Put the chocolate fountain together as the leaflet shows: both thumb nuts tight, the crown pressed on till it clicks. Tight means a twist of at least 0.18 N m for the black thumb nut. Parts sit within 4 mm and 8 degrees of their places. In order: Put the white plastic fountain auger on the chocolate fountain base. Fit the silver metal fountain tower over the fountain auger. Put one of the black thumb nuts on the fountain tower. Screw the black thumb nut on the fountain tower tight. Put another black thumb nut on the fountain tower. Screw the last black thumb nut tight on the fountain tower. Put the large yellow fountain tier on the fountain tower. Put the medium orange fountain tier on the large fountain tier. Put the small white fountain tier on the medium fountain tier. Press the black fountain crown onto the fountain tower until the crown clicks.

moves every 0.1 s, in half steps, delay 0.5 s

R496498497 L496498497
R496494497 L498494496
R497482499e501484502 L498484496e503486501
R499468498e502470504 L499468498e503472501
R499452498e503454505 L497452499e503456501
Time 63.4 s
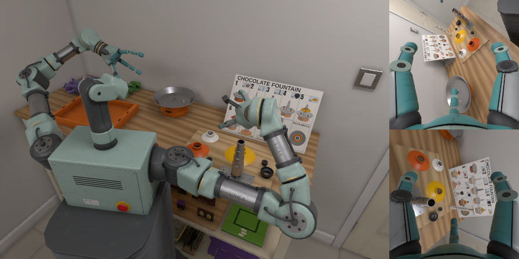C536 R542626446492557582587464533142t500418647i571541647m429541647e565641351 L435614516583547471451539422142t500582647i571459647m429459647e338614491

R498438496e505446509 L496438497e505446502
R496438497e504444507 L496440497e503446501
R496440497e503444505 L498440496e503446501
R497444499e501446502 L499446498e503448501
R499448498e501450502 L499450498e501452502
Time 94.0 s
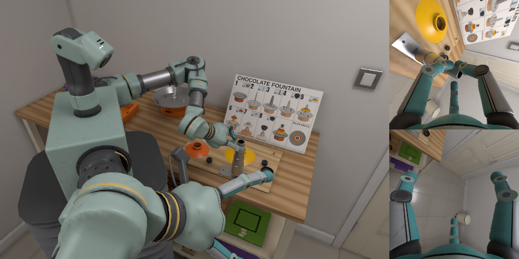C536 R518593319569557544569464438142t500418647i571541647m429541647e444607255 L540658448569560541519431569032t500510646i508495647m455474646e498603491

hold
Lm508505500
Lm505503502
hold
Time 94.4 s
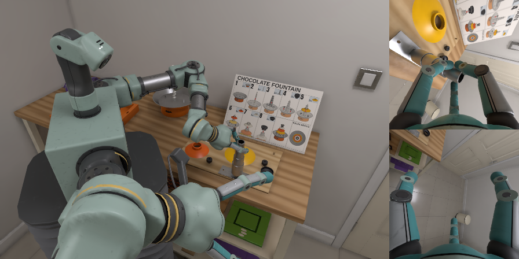C536 R518593319569557544569464438142t500418647i571541647m429541647e444607255 L542660448569559541518430569032t500510647i508495647m455474646e497607492

Lm504502502
Lm504502502
Lm504502502
Lm504502502
Lm505503501
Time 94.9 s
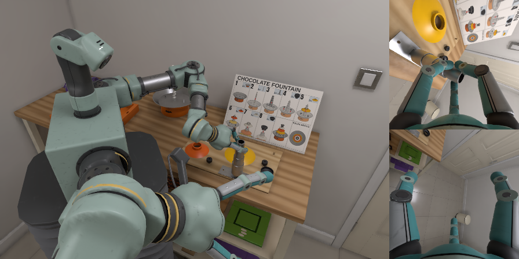C536 R518593319569557544569464438142t500418647i571541647m429541647e444607255 L542660448569559541518430569028t500510647i508495647m460477647e497607492

Lm506503500
Lm507504500
Lm507504500
Lm507504500
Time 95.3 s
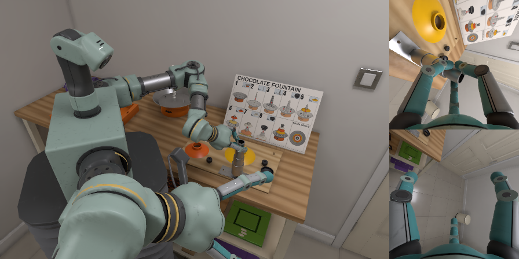C536 R518593319569557544569464438142t500418647i571541647m429541647e444607255 L542660448569559541518430569025t500510647i508495647m463479650e497607492

hold
L496496502i500499499
L496486502i499498499
L496472502
L497454504
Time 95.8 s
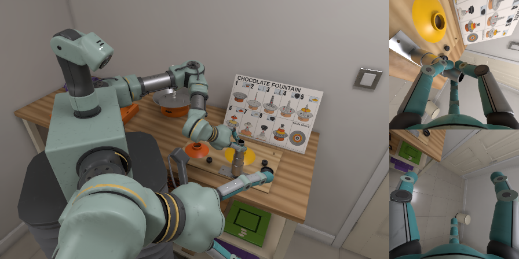C536 R518593319569557544569464438142t500418647i571541647m429541647e444607255 L542660448569559541518430569023t500510647i509496647m467481652e497607492

L494442510
L488432532i497502500
L479430557i496503500
L473430583500498500500i498502500e441468580
L468428600i500501500e426476593
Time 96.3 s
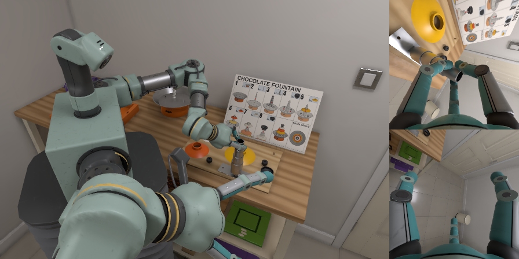C536 R518593319569557544569464438142t500418647i571541647m429541647e444607255 L542657449569559541518430569023t500510647i510494647m469481652e497604492

L466428608i501499500e414486600
L465428611500498500500e404488599
L463430612e398498593
L463430612e391502588
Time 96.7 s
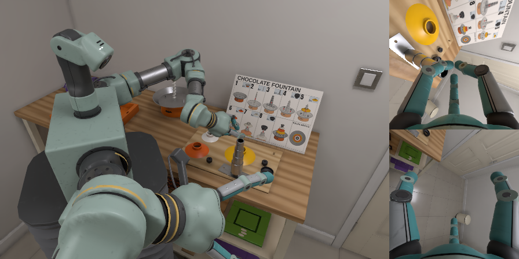C536 R518593318569557544569464438142t500418647i571541647m429541647e444607255 L540645456569559541518430569017t500510647i507496647m473484651e491595500

L461430613e388508578
L462432614500498500500e387512569
L460432613
L458432614
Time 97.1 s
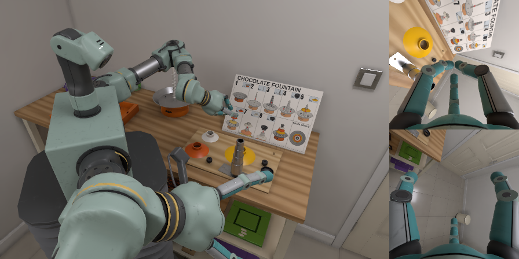C536 R518593319569557544569464438142t500418647i571541647m429541647e444607255 L534633475569559542518431570018t500510647i508495647m473484651e475593517

L454434612502498499500
L452436611
L449436610
L445436608500498500500
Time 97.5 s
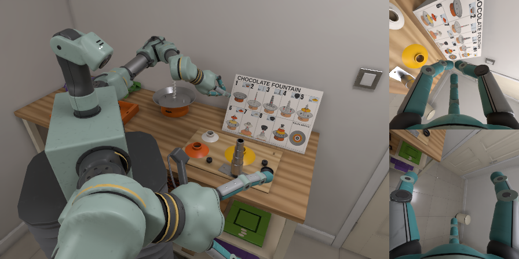C536 R518593319569557544569464438142t500418647i571541647m429541647e444607255 L528622494568560542517431570018t500510647i508495647m473484651e455595530

L441438608
L437440605
L432444604500498500500
L425444601
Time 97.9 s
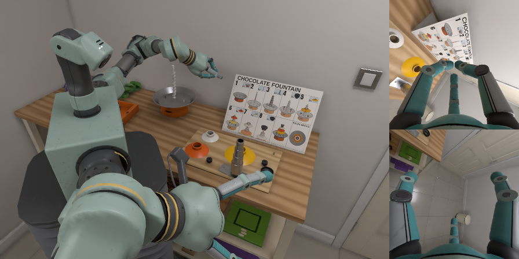C536 R518593319569557544569464438142t500418647i571541647m429541647e444607255 L520611513568559543517430570018t500510647i508495647m473484651e435597537

L419448597
L415448595502498499500
L412452594
L410456593
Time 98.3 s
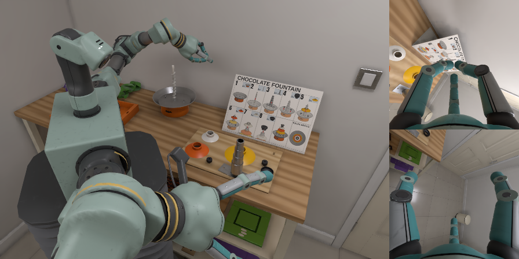C536 R518593319569557544569464438142t500418647i571541647m429541647e444607255 L510601531567560544516430570018t500510647i508495647m473484651e418599539

L410460593500498500500
L410462593
L412470594500496500500
L419480593
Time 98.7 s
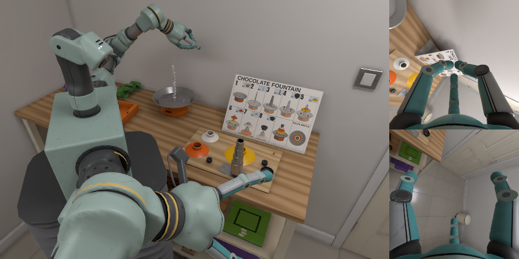C536 R518593319569557544569464438142t500418647i571541647m429541647e444607255 L496592548567559544516430570018t500510647i508495647m473484651e404601539

L431496586
L447510577
L460518565
L469516551
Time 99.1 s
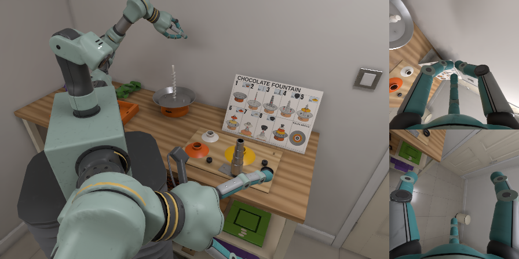C536 R518593319569557544569464438142t500418647i571541647m429541647e444607255 L481586564567560545515430570018t500510647i508495647m473484651e395603537

L481508531
L489502513
hold
hold
